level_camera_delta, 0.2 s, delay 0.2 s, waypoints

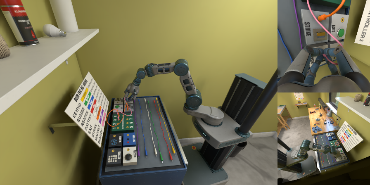R -102 643 864, -44 90 -4, -69 -31 65, 4, tips 0 -11 156, 12 0 157, 0 13 157, -11 0 157. Base. Camera 1676, -1 55 83, 100 1 0

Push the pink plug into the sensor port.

R498511500500500500496t500528480i460500466m500461467r541500466 B501500500
